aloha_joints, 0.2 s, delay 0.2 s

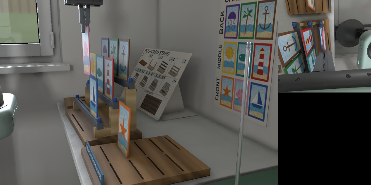R joints 19 -7 5 114 -3 72 75, 377 -97 358, 0 -7 -100, -100 -3 1, 2. Torso joints 461. Base. Camera 226 -974 348, 35 91 -22, 93 -35 0
[0.330, -0.118, 0.082, 1.995, -0.057, 1.251, 1.308, 0.02, 0.461, 0.000, 0.000, 0.000]

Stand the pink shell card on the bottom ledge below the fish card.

[0.235, -0.116, 0.219, 2.159, -0.058, 1.109, 1.538, 0.00, 0.461, 0.000, 0.000, 0.000]
